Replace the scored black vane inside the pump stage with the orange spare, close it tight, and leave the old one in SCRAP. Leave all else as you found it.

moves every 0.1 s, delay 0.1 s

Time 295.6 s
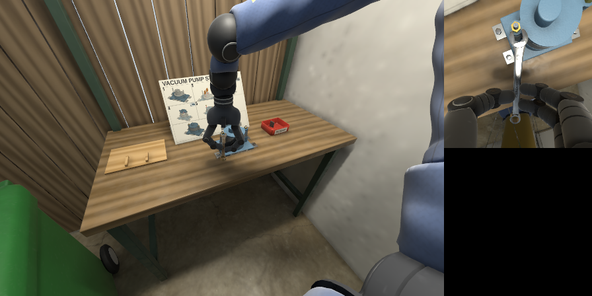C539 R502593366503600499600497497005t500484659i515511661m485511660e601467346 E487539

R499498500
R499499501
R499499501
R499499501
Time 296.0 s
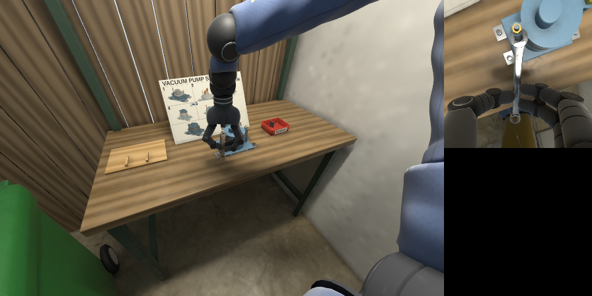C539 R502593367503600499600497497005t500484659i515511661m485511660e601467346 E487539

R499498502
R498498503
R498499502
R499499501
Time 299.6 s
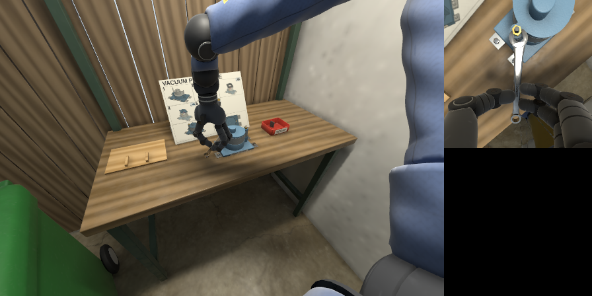C539 R492593368506600497591493459005t500484660i515511661m485511661e589468351 E487539

R499498493t500511493i500491495
hold
hold
hold
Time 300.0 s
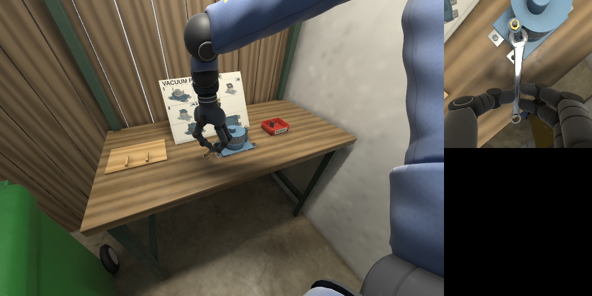C539 R492593367506600497591493459005t500484660i515511661m485511661e589467351 E487539

R504496498499495498500
R510493497498489497500e499492494
R515492496499484498500e507491490
R519492495500480499500e514493489
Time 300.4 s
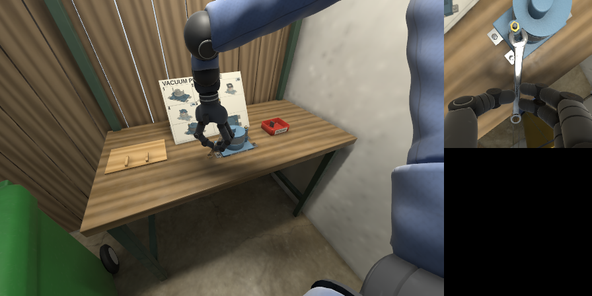C539 R496591366509600496596490474005t500484660i515511661m485511661e590464348 E487539

R522494497500478500500e518495489
R523497500500476500500
R522498502501476500500
R522498504501476499500
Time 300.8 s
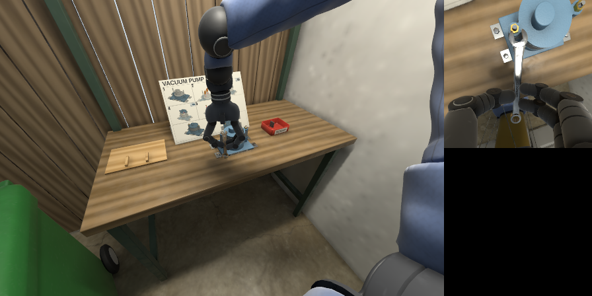C539 R506590366510600500599490509005t500484660i515511661m485511661e598463344 E487539

R522498506500476499500e519499491
R520498507500476500500e519500490
R518498508500478500500e518502492
R515499508501481500500e515503495
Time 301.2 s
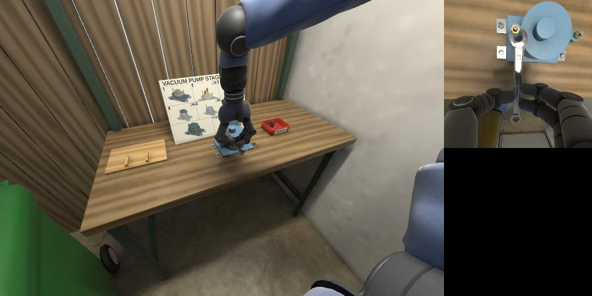C539 R516590370509600503589490544005t500484660i515511661m485511661e606462339 E487539

R510499507501486500500e511502496
R507498504501491499500
R503498501501496499500
hold
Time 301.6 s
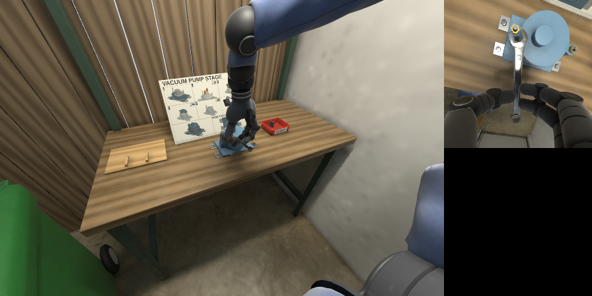C539 R519589373509599505581490557005t500484660i515511661m485511661e609462338 E487539

R499499499500500500500
hold
R500499499500499500500
R502500500500497500500
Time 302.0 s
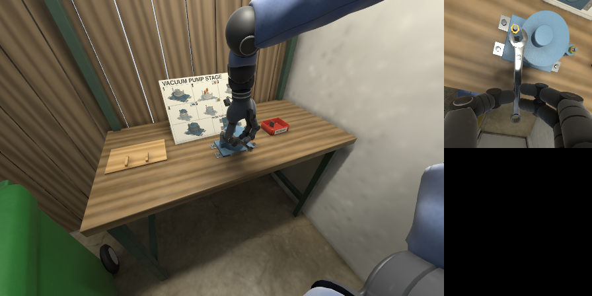C539 R519590373509599505581490558005t500484660i515511661m485511661e609462338 E487539

R503502501500496500500
R502504500
R501504499501499500500
R500503499
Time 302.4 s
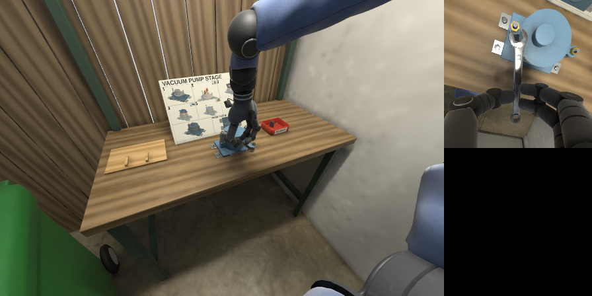C539 R521592373509599505579490561005t500484660i515511661m485511661e610464338 E487539

R499501498
R498500499
hold
hold
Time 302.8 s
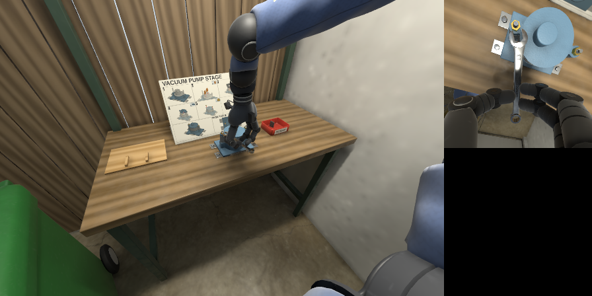C539 R520593373509599505578490561005t500484660i515511661m485511661e610464339 E487539

hold
R499499499
hold
R498499499
R498499499
hold
R499499500
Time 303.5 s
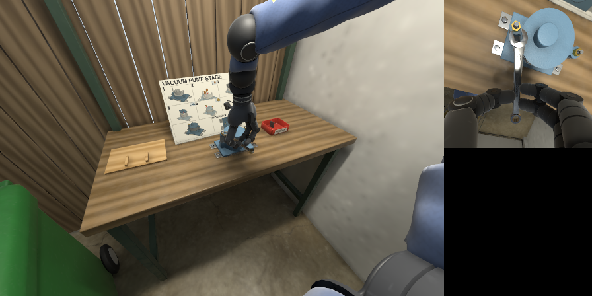C539 R520593373509599505579490561005t500484660i515511661m485511661e609464339 E487539

hold
hold
hold
R498498498
R498498499
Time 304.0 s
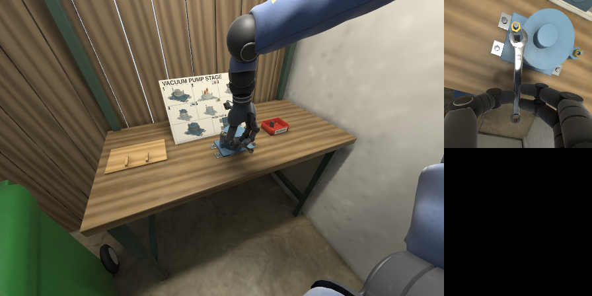C539 R520593374509599505579490561005t500484660i515511661m485511661e609464339 E487539

R498498500
R498498500
R497499500
R496499501
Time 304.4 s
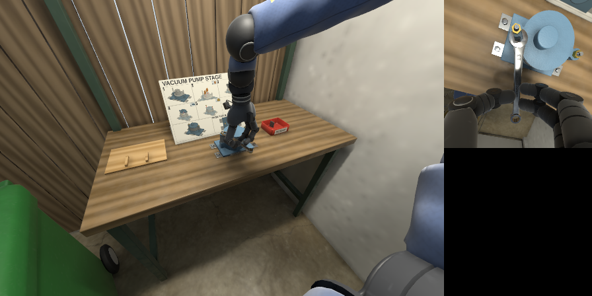C539 R519593374509599505579490561005t500484660i515511661m485511661e609464340 E487539

R496498501
R496498501
R497499501
R498499500
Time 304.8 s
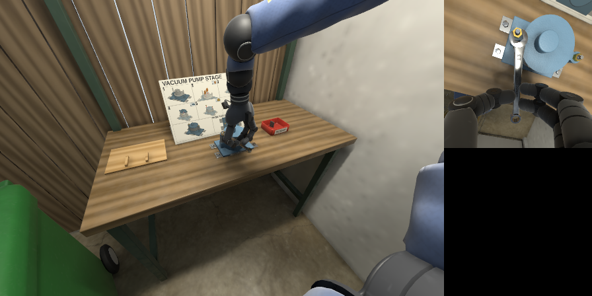C539 R518593375509599505578490561005t500484660i515511661m485511661e607464341 E487539

hold
R499498499
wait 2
R497499497500503500500t500514491i500488493m500488493
R495498495500506500500t500515490i500487492m500487492
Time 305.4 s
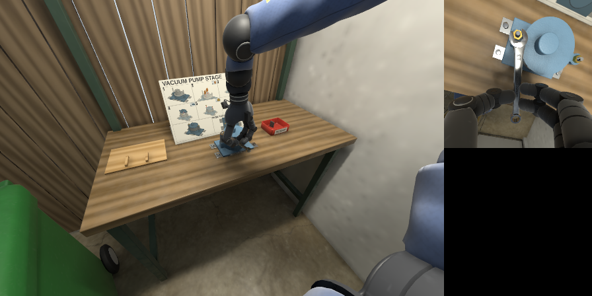C539 R518593375509599505579490561005t500484660i515511661m485511661e607464341 E487539

R493498494500509500500
R490498493500512500500
R487498492500515500500e489499505
R486498491500517500500e487498505
